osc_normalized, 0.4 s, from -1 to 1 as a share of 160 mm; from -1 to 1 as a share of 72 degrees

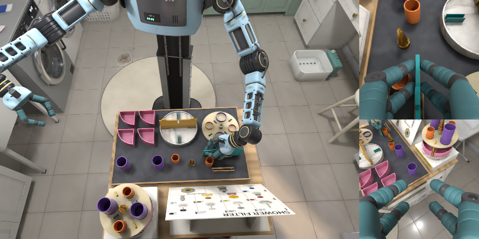R 594 -338 361, 25 66 -71, 93 -36 0, 30, tips 19 -23 131, 19 23 131, -19 23 131, -19 -23 131. L 527 269 85, 11 -59 -80, -98 -18 0, 2, tips 19 7 132, 19 -11 132, -19 -10 132, -19 8 132. Base. Camera 886 197 1034, -47 -8 -88, -15 99 -1

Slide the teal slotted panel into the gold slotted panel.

[0.000, 0.000, 0.000, 0.000, 0.000, 0.000, 0.47, 0.000, 0.000, 0.000, 0.000, 0.000, 0.000, 0.000, 0.000, 0.000, 0.000, 0.000, 0.000, 0.000, -0.006, 0.113, 0.001, 0.001, 0.019, 1.00, 0.000, -0.113, -0.067, 0.000, 0.168, -0.107, 0.000, 0.167, -0.117, 0.000, -0.153, -0.109, 0.000, 0.000, 0.000]
